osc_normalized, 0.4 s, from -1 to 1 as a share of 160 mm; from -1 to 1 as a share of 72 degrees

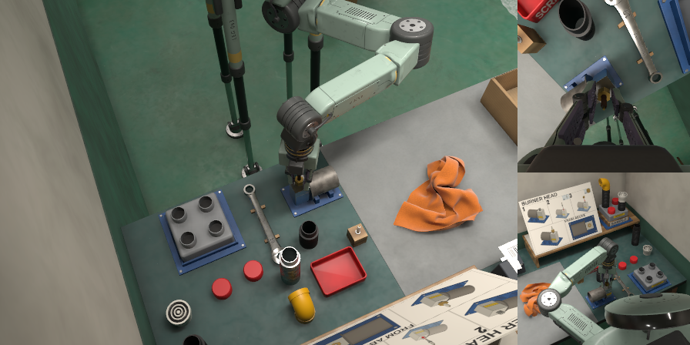R 664 -154 109, 0 0 -100, -54 -84 0, 26. Camera 1213 -384 1184, -49 12 -87, 35 93 -7

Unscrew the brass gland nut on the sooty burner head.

[0.001, 0.001, -0.002, 0.000, 0.000, -0.004, 1.00]
